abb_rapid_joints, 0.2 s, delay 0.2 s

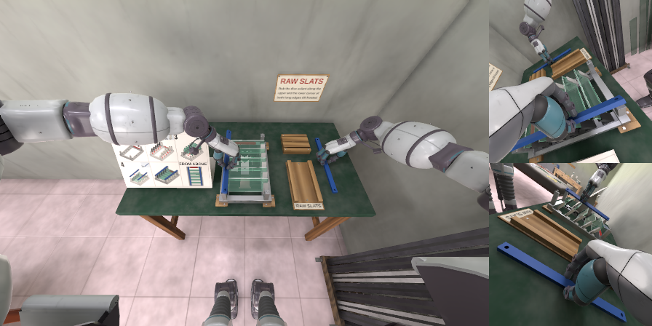R joints 65 58 -78 68 124 -66 -98, 632 -436 22, 0 6 -100, 2 100 6, 16, tips 20 38 153, 33 74 154, 8 74 154. L joints 92 48 -107 112 87 -44 -21, 532 84 130, -1 14 -99, -11 98 14, 7, tips 20 -46 151, 33 -71 154, 9 -77 155. Torso joints 558. Base. Head 0 54. Camera 112 0 729, 58 0 -81, 0 -100 0
T_ROB_R: MoveAbsJ [64.7,58.1,-78.3,67.7,124.0,-65.6,-97.8], vmax, fine, tool0;
T_ROB_R: g_MoveTo 16.0;
T_ROB_R: Set_thumb [19.8,37.7,153.1];
T_ROB_R: Set_index [33.2,74.1,154.2];
T_ROB_R: Set_middle [8.5,74.0,154.2];
T_ROB_L: MoveAbsJ [91.8,47.5,-107.1,112.5,86.7,-43.7,-21.3], vmax, fine, tool0;
T_ROB_L: g_MoveTo 7.3;
T_ROB_L: Set_thumb [19.7,-46.4,151.3];
T_ROB_L: Set_index [33.4,-71.0,154.4];
T_ROB_L: Set_middle [8.9,-77.2,154.8];
Set_torso [558.4];
Set_base [0.0,0.0,0.0];
Set_head [0.1,54.5];

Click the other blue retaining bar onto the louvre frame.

T_ROB_R: MoveAbsJ [64.4,57.8,-78.3,67.1,124.4,-65.7,-98.4], vmax, fine, tool0;
T_ROB_R: g_MoveTo 1.2;
T_ROB_R: Set_thumb [21.4,58.5,147.1];
T_ROB_R: Set_index [31.8,65.1,151.2];
T_ROB_R: Set_middle [7.8,63.1,149.3];
T_ROB_L: MoveAbsJ [92.6,47.9,-106.5,113.0,87.1,-44.8,-20.9], vmax, fine, tool0;
T_ROB_L: g_MoveTo 0.0;
T_ROB_L: Set_thumb [22.9,-67.9,142.8];
T_ROB_L: Set_index [31.2,-56.7,148.7];
T_ROB_L: Set_middle [7.7,-60.1,146.3];
Set_base [0.1,-0.1,0.0];
